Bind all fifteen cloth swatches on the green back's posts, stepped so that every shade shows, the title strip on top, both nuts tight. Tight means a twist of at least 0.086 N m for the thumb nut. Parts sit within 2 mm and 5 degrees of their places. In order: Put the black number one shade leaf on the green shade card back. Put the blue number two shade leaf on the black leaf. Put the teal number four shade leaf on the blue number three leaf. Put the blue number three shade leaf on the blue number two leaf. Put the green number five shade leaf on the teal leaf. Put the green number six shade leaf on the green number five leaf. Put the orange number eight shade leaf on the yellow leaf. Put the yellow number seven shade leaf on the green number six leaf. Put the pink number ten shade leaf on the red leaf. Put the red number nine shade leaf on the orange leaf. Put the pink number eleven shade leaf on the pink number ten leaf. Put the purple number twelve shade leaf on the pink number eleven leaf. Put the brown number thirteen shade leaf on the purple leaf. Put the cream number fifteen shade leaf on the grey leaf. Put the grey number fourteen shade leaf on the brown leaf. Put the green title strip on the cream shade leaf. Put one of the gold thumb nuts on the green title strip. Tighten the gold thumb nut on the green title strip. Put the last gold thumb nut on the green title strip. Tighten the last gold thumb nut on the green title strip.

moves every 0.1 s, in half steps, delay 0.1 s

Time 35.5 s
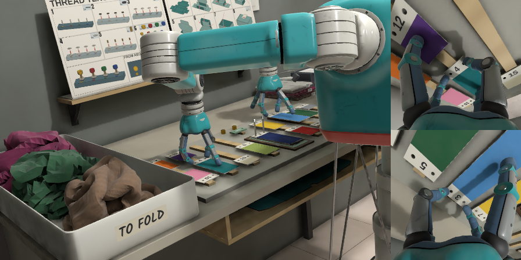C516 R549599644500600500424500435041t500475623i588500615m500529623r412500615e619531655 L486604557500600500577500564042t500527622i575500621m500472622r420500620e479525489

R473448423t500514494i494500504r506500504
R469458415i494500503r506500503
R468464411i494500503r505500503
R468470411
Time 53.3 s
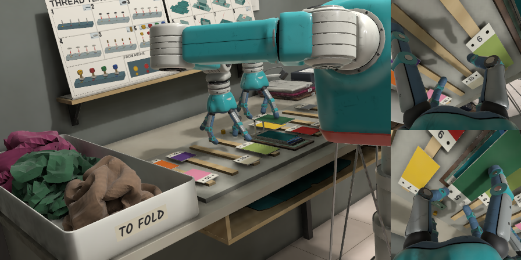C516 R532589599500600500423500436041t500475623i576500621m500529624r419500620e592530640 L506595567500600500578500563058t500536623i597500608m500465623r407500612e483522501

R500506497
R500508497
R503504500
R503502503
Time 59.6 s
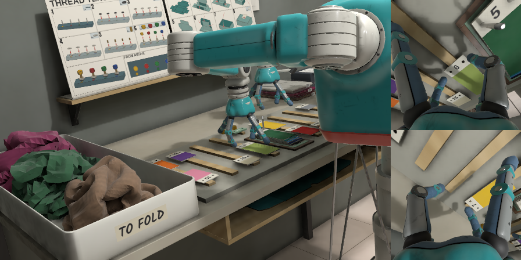C516 R547594643500600500424500435057t500465623i592500612m500535623r404500609e619530655 L519603579500600500577500564058t500536623i597500608m500465623r407500612e490529515

L501504498
L501500498
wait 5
Lt500492500m500508500
L501498498t500498500m500503500
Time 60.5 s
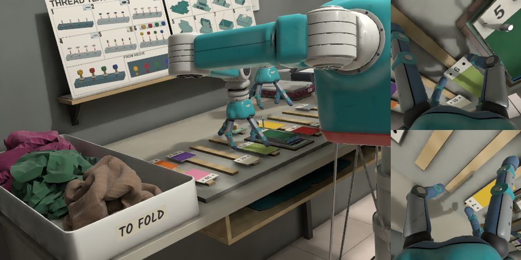C516 R547594643500600500424500435057t500465623i592500612m500535623r404500609e619530655 L519604579500600500577500564057t500535623i597500608m500465623r407500612e490529515

Lt500494499i498500501m500510498r498500498
Lt500498499i499500500m500502499r496500497
Lt500493498i499500501m500509498r497500498
Lt500493498i497500503m500508498r499500499
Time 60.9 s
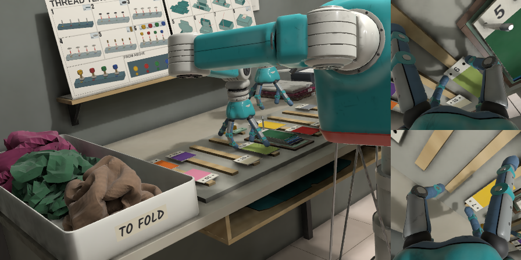C516 R547594643500600500424500435057t500465623i592500612m500535623r404500609e619530655 L519604579500600500577500564046t500530623i595500609m500471622r407500612e490529515

Lt500493499m500509498r501500501
Lt500494498i495500504m500510497r503500503
L501500498t500493498i496500503m500511497r505500504
Lt500492497i497500503m500513496r504500503
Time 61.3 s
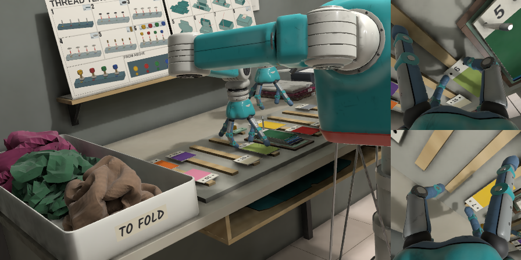C516 R547594643500600500424500435057t500465623i592500612m500535623r404500609e619530655 L519604579500600500577500564042t500527622i591500613m500472622r408500612e490529515

L501502498t500491497i495500503m500514495r504500503
Lt500490497m500515495r504500503
Lt500489496i497500502m500517494r504500503
hold
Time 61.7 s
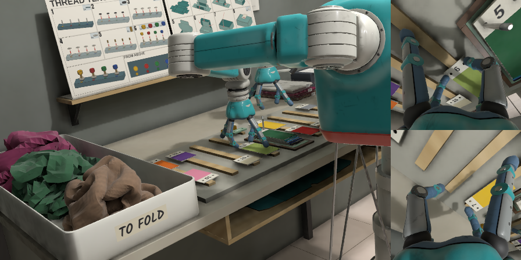C516 R547594643500600500424500435057t500465623i592500612m500535623r404500609e619530655 L519604579500600500577500564042t500528622i585500617m500472622r412500615e490529515

Lt500488495i502500499m500518493
L501490498
L501472498
L505444504
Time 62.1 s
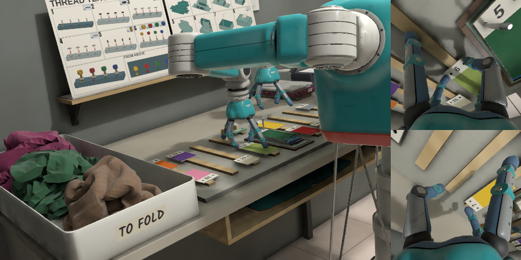C516 R547594643500600500424500435057t500465623i592500612m500535623r404500609e619530655 L519603579500600500577500564042t500527622i584500618m500472622r415500618e490528515

L508418509
L521418528
L541442557
L554472576
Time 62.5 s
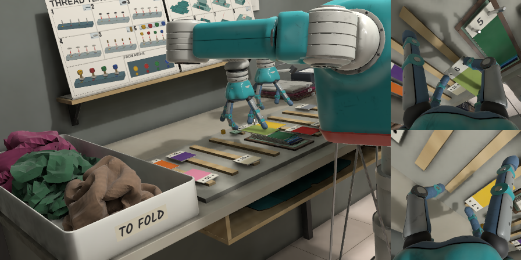C516 R547594643500600500424500435057t500465623i592500612m500535623r404500609e619530655 L522588583500600500577500564042t500527622i585500617m500472622r415500618e494520520

L556488580
L543502561
R501496498 L524516533
L511520512
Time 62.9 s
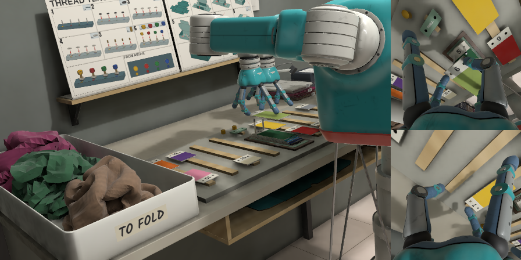C516 R547594643500600500424500435057t500465623i592500612m500535623r404500609e619530655 L532587598500600500577500564042t500527622i585500617m500472622r415500618e506522532

hold
hold
hold
hold
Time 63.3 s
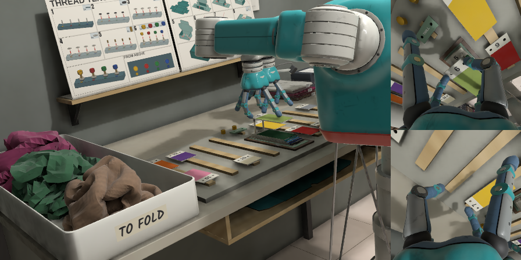C516 R547594643500600500424500435057t500465623i592500612m500535623r404500609e619530655 L533589599500600500577500564042t500527622i585500617m500472622r415500618e506523533

L498498499
L498500499
hold
L501502498
L501504498
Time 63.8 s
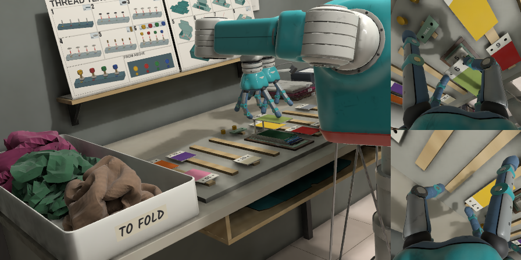C516 R547594643500600500424500435057t500465623i592500612m500535623r404500609e619530655 L532590599500600500577500564042t500527622i585500617m500472622r415500618e506523532

L501504498
L501504496
L501504496
L502504501
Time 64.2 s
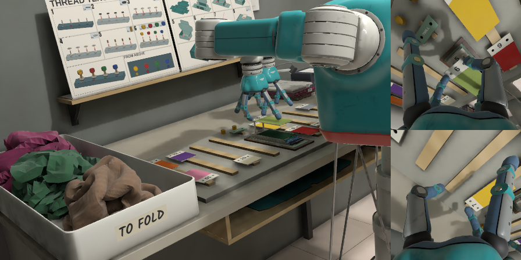C516 R547594643500600500424500435057t500465623i592500612m500535623r404500609e619530655 L532591599500600500577500564042t500528622i585500617m500472622r415500618e506524532

L502504504
L502502501
L500500497
L503502497
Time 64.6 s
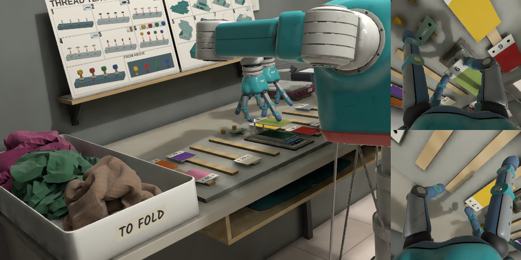C516 R547594643500600500424500435057t500465623i592500612m500535623r404500609e619530655 L532592599500600500577500564042t500528622i585500617m500472622r415500618e506525533

L504502495
L503504497
hold
hold
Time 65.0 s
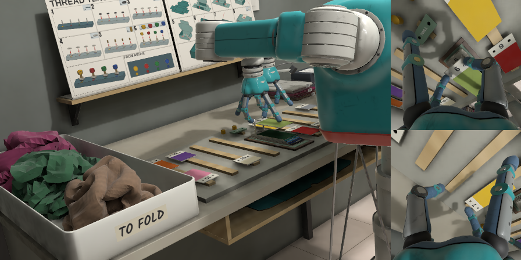C516 R547594643500600500424500435057t500465623i592500612m500535623r404500609e619530655 L532593599500600500577500564042t500528622i585500617m500472622r415500618e506525533

hold
L500514500
L500532500
L501536498
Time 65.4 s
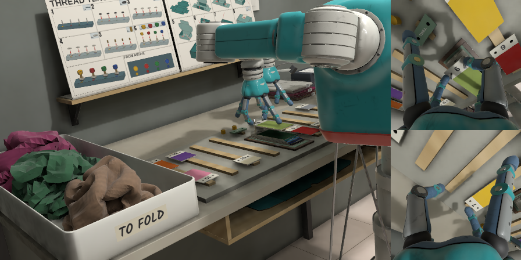C516 R547594643500600500424500435057t500465623i592500612m500535623r404500609e619530655 L532597599500600500577500564042t500528622i585500617m500472622r415500618e507527533

L501526498
L501514498
hold
hold
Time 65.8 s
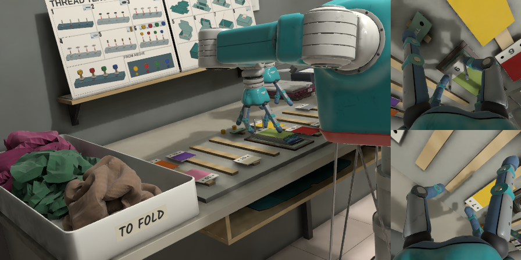C516 R547594643500600500424500435057t500465623i592500612m500535623r404500609e619530655 L532601599500600500577500564042t500528622i585500617m500473622r414500617e507530533

Lt500488496
Lt500493498i502500498m500512496r497500498
Lt500501500i504500497m500501500r496500497
Lt500507501i509500493m500493501r491500493
Lt500508501i510500492m500491501
Lt500508501m500490501r493500494
Li506500495m500495500r494500495
Lt500501500i506500495m500499500r497500497
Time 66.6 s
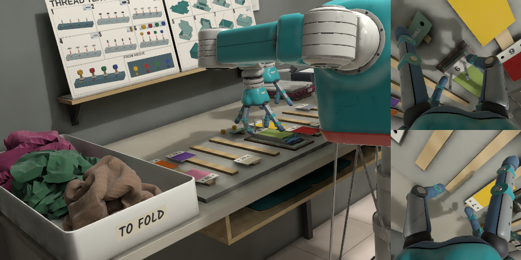C516 R547594643500600500424500435057t500465623i592500612m500535623r404500609e619530655 L532601599500600500577500564058t500536623i592500612m500465623r408500612e507530533

Lt500499500i503500497r497500497
Li502500498r498500498
L501494498r498500498
L501480498
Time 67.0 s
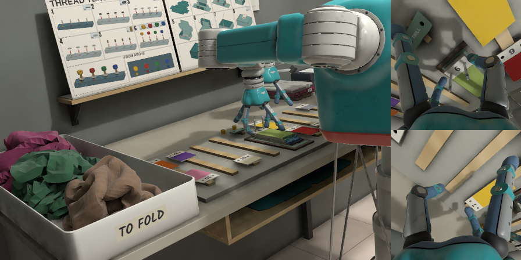C516 R547594643500600500424500435057t500465623i592500612m500535623r404500609e619530655 L532601599500600500577500564058t500536623i594500611m500464623r405500609e507530533

L501464498
L503446500i503500497
R498496496 L497436497
R483496483 L470442486
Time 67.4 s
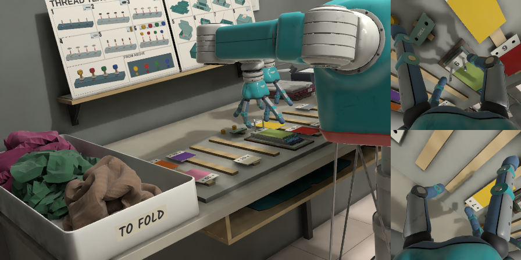C516 R547594643500600500424500435057t500465623i592500612m500535623r404500609e619530654 L532592599500600500577500564058t500535623i594500611m500465623r404500609e506524532

R463496467 L442460473i502500498
R444500451 L417480465
R438504446 L410498462
R455512460 L405508461i502500498
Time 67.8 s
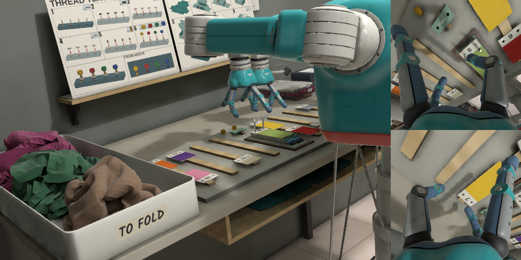C516 R538594635500600500424500435057t500465623i592500612m500535623r404500609e607532650 L518586593500600500577500564058t500535623i593500611m500465623r404500608e496521523

R478518479 L407510459
R495518493 L405510461
R500508497 L405510461i502500498
R500500500 L405508461
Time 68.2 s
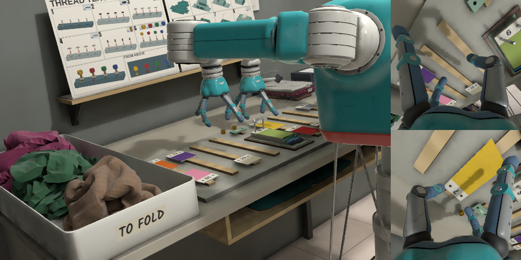C516 R533598631500600500424500435057t500465623i592500612m500535623r404500609e604534648 L497588585501600500577500564058t500535623i593500612m500465623r404500608e489523512

L405508461502500501500i502500498
L405508461i502500498
L407510459i502500498
L405510461
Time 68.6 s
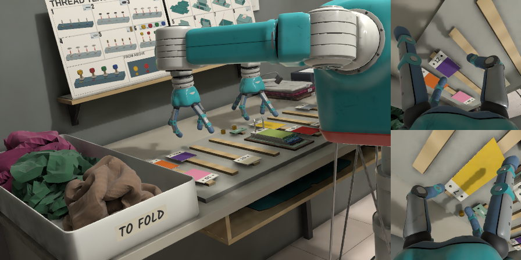C516 R533598631500600500424500435057t500465623i592500612m500535623r404500609e604534648 L476591576500600500577499564058t500535623i591500613m500465623r404500608e484525504

R501498498 L407510462
L411512463
L424514466i504500497
L451520478
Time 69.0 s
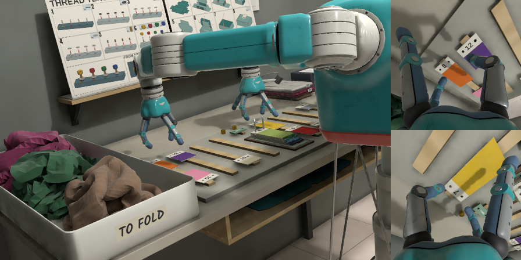C516 R533598631500600500424500435057t500465623i592500612m500535623r404500609e604534648 L456594568501600500577499564058t500535623i590500614m500465623r404500608e483528501

L476522491
L494516498i503500497
L498508499i503500497
Li503500497
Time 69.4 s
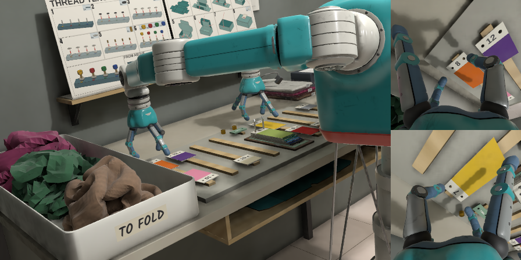C516 R533598631500600500424500435057t500465623i592500612m500535623r404500609e604534648 L451599566501600500577499564058t500535623i593500611m500465623r404500608e484531502

L503498500i502500498
hold
hold
R503508500 L505508497i502500498
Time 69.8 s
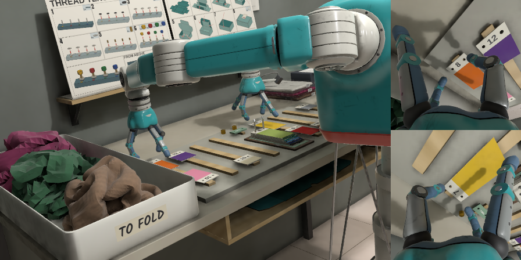C516 R533598631500600500424500435057t500465623i592500612m500535623r404500609e604534648 L451599566500600500577500564058t500535623i592500612m500465623r404500608e484531502

R503520500501500498500 L508520496i504500496
R503522500 L505520497499500502500
R501514498 L503514500
R503506500 L503506500
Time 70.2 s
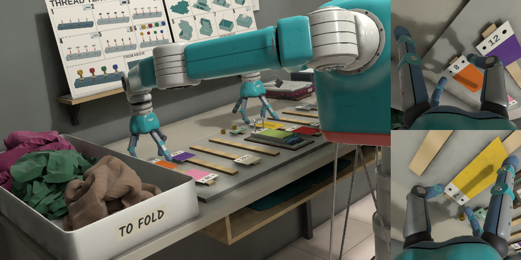C516 R533602632501600500424501435057t500465623i592500612m500535623r404500609e603536647 L452603566500600500577500564058t500535623i592500612m500465623r404500608e484533502

R502502501 L501500498
hold
R501498498
hold
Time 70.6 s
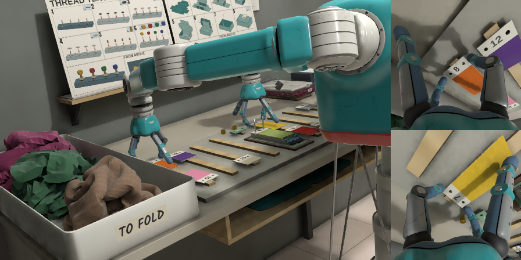C516 R533603632501600500424501435057t500465623i592500612m500535623r404500609e603537647 L452604566500600500577500564058t500535623i592500612m500465623r404500608e484533502

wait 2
Rt500508500m500492500 L501500498t500491500m500508500
R501498498t500503500m500498500 Lt500497499m500503499
Rt500506499i503500497m500491498r502500502 L501500498t500493498i503500497m500510498r502500502
Rt500505500i504500496m500495500r499500500 Lt500496499i504500496m500504499r500500501
Rt500504500 Lt500493498i503500498m500508498r502500502
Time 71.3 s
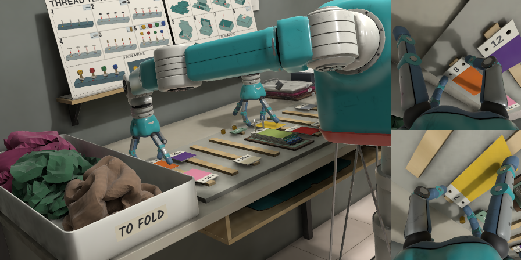C516 R533603632500600500424501435046t500470623i592500612m500530623r404500609e603537647 L452604565500600500577500564047t500530622i592500612m500470622r405500609e484533502

R501500498t500504501m500502501 L501500498t500494498i501500499m500508498r504500504
Rt500501500m500498500 Lt500494499i499500501m500509498
Rt500506498i503500498m500490497r501500500 Lt500494498i497500502m500510497r503500503
Rt500511495i499500500m500482493r503500503 Lt500492498i495500503m500511497r503500502
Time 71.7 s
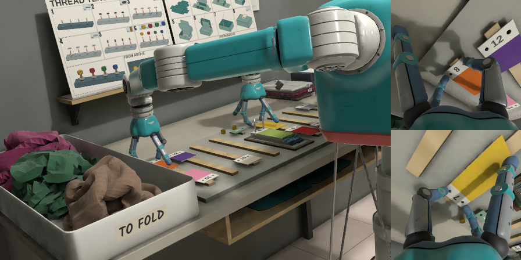C516 R533603632500600500424500435043t500473623i592500612m500529623r405500610e603537647 L452604565499600500577500564042t500527622i592500612m500471622r408500612e484533502

Rt500514494i497500503m500480491r505500504 Li496500503m500513496r503500502
Ri495500504m500480492r506500504 Lt500491497i494500504m500514495r503500502
Ri495500504r506500504 Lt500490496i494500504m500516494
R503498500i494500504r506500504
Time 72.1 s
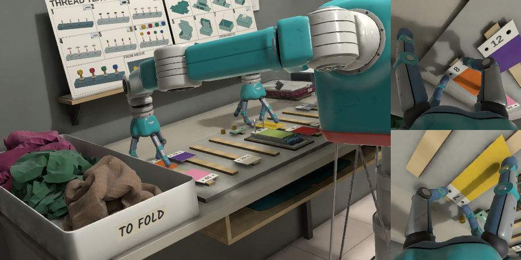C516 R533603631500600500424500435042t500473623i590500614m500528623r411500615e603537647 L452604565500600500577500564042t500527622i587500616m500471622r415500617e484533502

R503482500r506500504 Lt500488495i494500503m500518493r499500499
R501462498i496500503r506500503
R498434493i495500503r506500503e503460505 Lt500488496i495500503r499500499
R500418482 Li495500502
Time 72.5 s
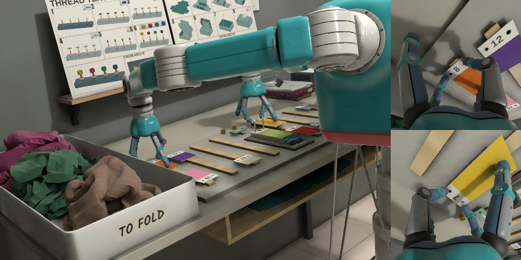C516 R534598631501600500424501435042t500473623i585500618m500528623r418500619e604532648 L452604565500600500577500564042t500527622i580500619m500471622r418500619e484533502

R498428452i499500501r505500503
R498452421i499500500
R497476407500498500500
R496490401i500500499
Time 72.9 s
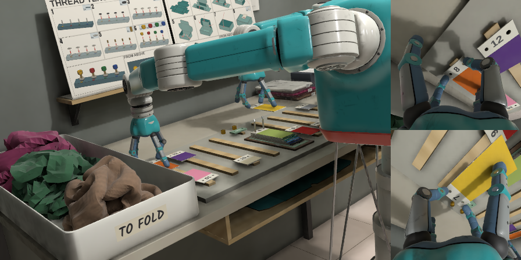C516 R533585619500600500424501435042t500473623i581500620m500528623r423500622e600527646 L452604565500600500577500564042t500527622i576500621m500471622r419500620e484533502

R497496407i498500501
R496500417i496500502r500500499
R498510446
R499518473
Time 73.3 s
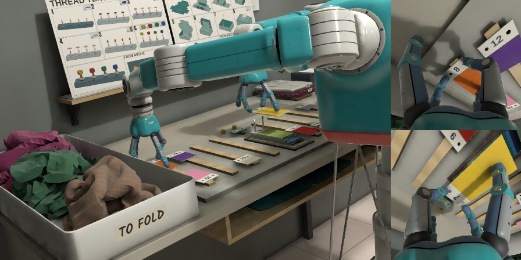C516 R532585600500600500424501435042t500473623i578500621m500528623r425500622e592529640 L452604565500600500577500564042t500527622i576500621m500471622r419500620e484533502

R500514490 L500502500500500500500
hold
L501502498
hold
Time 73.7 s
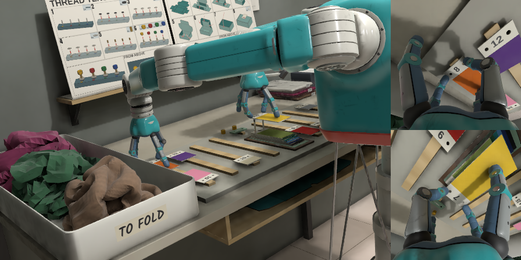C516 R532588598500600500424500435042t500473623i577500622m500528623r424500621e592530640 L452604566500600500577500564042t500527622i576500621m500471622r419500620e484533503

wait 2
R500500500
R500504500
R501506498500502500500e500498500
R500506497
